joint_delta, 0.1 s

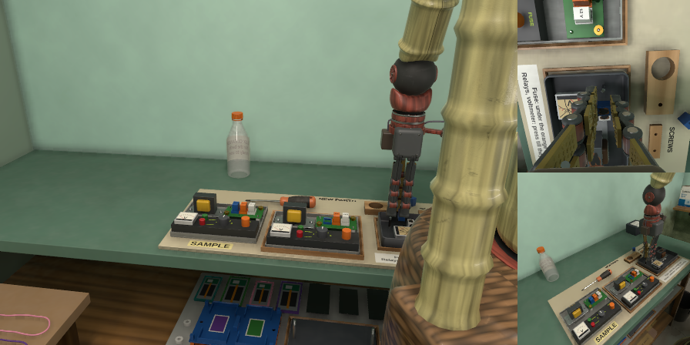R joints 9 20 44 96 1 21 -78, 508 -75 950, 0 1 -100, 93 -38 -1, 16. Torso joints 395. Base. Camera -277 392 1375, 91 -19 -37, -21 -98 -1

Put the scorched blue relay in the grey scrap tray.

R498522510487487480513484 B500500500
